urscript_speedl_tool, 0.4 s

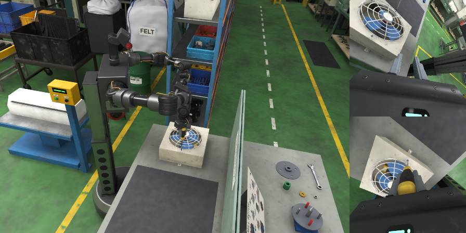R 97 1104 1290, 0 100 0, -85 0 -53, 29. L 64 1082 1702, -30 54 -79, -90 -43 4, 30. Base. Camera 1363, 2 60 80, 100 -4 0

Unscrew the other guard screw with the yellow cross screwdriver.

speedl(in_tool([0.001, 0.003, 0.001, -0.01, 0.01, -2.15]), a=5) # right
rq_move(255) # right
speedl(in_tool([0.000, 0.000, 0.000, 0.00, 0.00, 0.00]), a=5) # left
rq_move(186) # left
set_base([0.000, 0.000, 0.000])
